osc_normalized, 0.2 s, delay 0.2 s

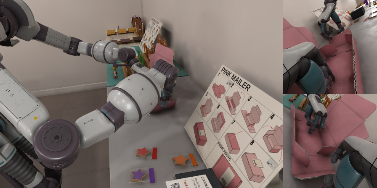R 731 -95 53, 6 12 -99, 38 92 13, 23, tips 28 29 130, 25 90 135, 8 55 93. L 677 120 19, 16 -28 -95, -56 76 -32, 0, tips 29 -54 100, 27 -56 152, 9 -54 93. Base. Camera 517 -1004 571, 10 89 -45, 98 -15 -9

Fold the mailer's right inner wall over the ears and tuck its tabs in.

[0.029, -0.110, -0.070, 0.053, -0.018, -0.032, 0.62, -0.018, -0.014, 0.013, 0.000, 0.000, 0.000, 0.000, 0.000, 0.000, 0.000, 0.000, 0.000, 0.000, 0.000, 0.000, 1.00, 0.000, 0.000, 0.000, -0.001, -0.021, 0.006, 0.000, 0.000, 0.000, 0.000, 0.000, 0.000]
